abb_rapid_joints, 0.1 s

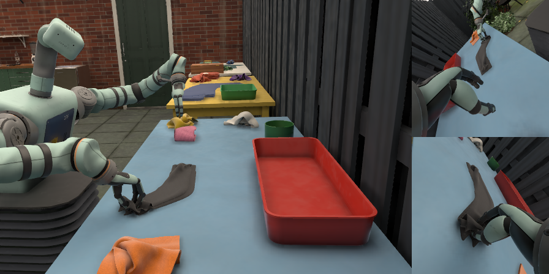R joints 25 98 -11 137 89 -49 34, 444 -247 14, 4 3 -100, 77 63 6, 3, tips 14 32 103, 18 47 105, 3 48 104. L joints 68 78 -19 103 147 -105 0, 511 254 152, 0 0 -100, -21 98 0, 50, tips 13 -8 105, 18 -71 105, 3 -71 105. Torso joints 107. Base. Camera 700 -1008 425, -6 96 -29, 100 5 -4
T_ROB_R: MoveAbsJ [24.5,97.8,-11.1,137.3,89.4,-49.0,33.8], vmax, fine, tool0;
T_ROB_R: g_MoveTo 2.7;
T_ROB_R: Set_thumb [14.3,32.2,103.3];
T_ROB_R: Set_index [18.3,47.4,104.7];
T_ROB_R: Set_middle [3.5,47.7,104.1];
T_ROB_L: MoveAbsJ [68.0,77.5,-18.7,103.4,146.6,-105.0,0.4], vmax, fine, tool0;
T_ROB_L: g_MoveTo 49.8;
T_ROB_L: Set_thumb [12.6,-8.2,104.7];
T_ROB_L: Set_index [17.7,-70.5,105.4];
T_ROB_L: Set_middle [3.4,-70.7,105.2];
Set_torso [107.2];
Set_base [0.0,0.0,0.0];

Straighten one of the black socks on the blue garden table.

T_ROB_R: MoveAbsJ [25.8,97.5,-12.0,137.2,89.9,-50.3,34.0], vmax, fine, tool0;
T_ROB_R: g_MoveTo 0.0;
T_ROB_R: Set_thumb [14.9,47.4,97.1];
T_ROB_R: Set_index [17.3,36.7,100.6];
T_ROB_R: Set_middle [3.7,43.2,102.3];
T_ROB_L: MoveAbsJ [68.1,77.5,-18.8,103.3,146.6,-105.1,0.5], vmax, fine, tool0;
T_ROB_L: g_MoveTo 49.7;
T_ROB_L: Set_thumb [12.9,-8.2,104.9];
T_ROB_L: Set_index [17.7,-70.7,105.4];
T_ROB_L: Set_middle [3.5,-70.3,105.2];
Set_base [0.0,-0.1,0.0];
